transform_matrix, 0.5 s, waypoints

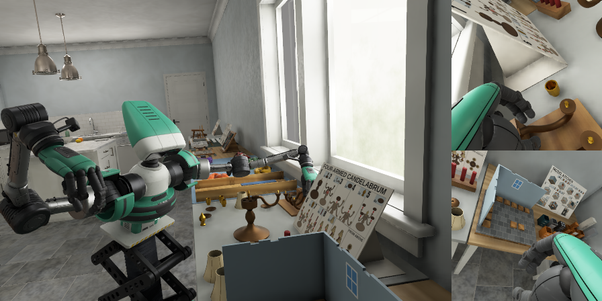R 465 -504 350, -1 0 -100, 96 27 -1, 27, tips 15 26 124, 24 68 126, 7 68 126, -10 40 67, -21 39 59. L 623 474 79, -10 -9 -99, -68 73 0, 26, tips 15 -27 124, 24 -67 126, 6 -67 125, -10 -40 66, -21 -39 59. Base. Camera 1044 -832 538, -54 83 -16, 84 54 -8
right matrix: -0.271 0.963 -0.008 0.465 0.963 0.271 0.004 -0.504 0.006 -0.007 -1.000 0.350; gripper: 0.027; thumb: 0.015 0.026 0.124; index: 0.024 0.068 0.126; middle: 0.007 0.068 0.126; ring: -0.010 0.040 0.067; little: -0.021 0.039 0.059
left matrix: -0.722 -0.684 -0.101 0.623 -0.678 0.729 -0.091 0.474 0.136 0.002 -0.991 0.079; gripper: 0.026; thumb: 0.015 -0.027 0.124; index: 0.024 -0.067 0.126; middle: 0.006 -0.067 0.125; ring: -0.010 -0.040 0.066; little: -0.021 -0.039 0.059
base: 0.000 0.000 0.000

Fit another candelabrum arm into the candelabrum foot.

right matrix: -0.270 0.963 -0.009 0.464 0.963 0.270 0.004 -0.503 0.006 -0.007 -1.000 0.350; ring: -0.010 0.040 0.066
left matrix: -0.732 -0.674 -0.093 0.623 -0.668 0.738 -0.090 0.469 0.130 -0.003 -0.992 0.049; thumb: 0.015 -0.026 0.124; index: 0.024 -0.068 0.125; middle: 0.006 -0.068 0.125; ring: -0.010 -0.040 0.067; little: -0.021 -0.039 0.060
